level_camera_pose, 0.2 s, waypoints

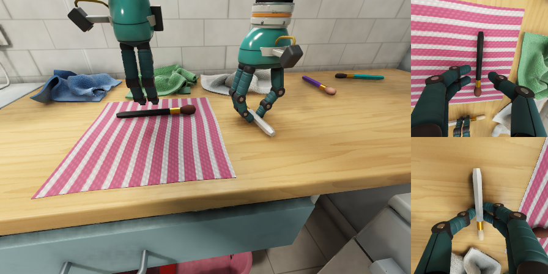R 100 162 324, 0 100 0, -97 0 -26, 11, tips 0 -15 146, 12 14 147, -12 14 147. L -109 119 328, -2 99 14, -13 -14 98, 30, tips 0 24 146, 12 -23 147, -12 -23 147. Base. Head -11 35. Camera 1060, 0 57 82, 100 0 0
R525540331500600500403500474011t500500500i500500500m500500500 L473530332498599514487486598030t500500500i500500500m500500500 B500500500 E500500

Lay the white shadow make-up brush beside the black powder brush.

R525541331500600500403500474000t500505497i500497498m500497498 L465526329498599514487486598030
